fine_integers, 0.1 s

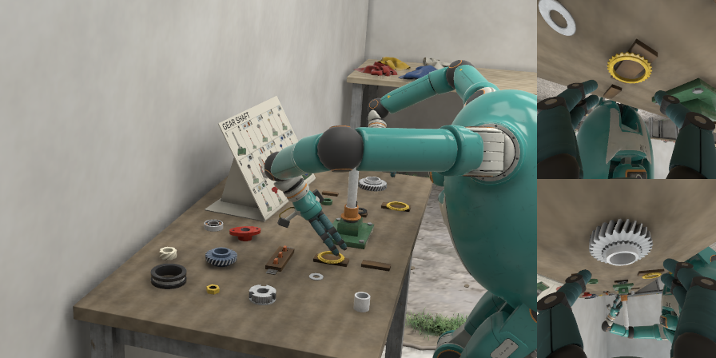R 393 -430 54, -12 69 -71, -99 -10 7, 100, tips 0 -59 146, 12 58 146, -12 58 147. L 389 180 55, -56 -19 -80, 45 -89 -11, 79, tips 0 49 145, 12 -47 147, -12 -48 147. Camera 60 1807 766, 28 -91 -32, -95 -31 3
39296,-43010,5406,-18612,17363,8375,9990,0,-5925,14578,1151,5795,14647,-1152,5754,14673,38933,18025,5517,28482,7346,-9668,7904,0,4863,14542,1151,-4743,14683,-1151,-4759,14671

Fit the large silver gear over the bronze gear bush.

39393,-42913,5305,-18619,17376,8375,10153,0,-5949,14573,1151,5808,14677,-1151,5954,14673,38936,18014,5502,28483,7345,-9674,7909,0,4884,14540,1152,-4775,14683,-1152,-4745,14652
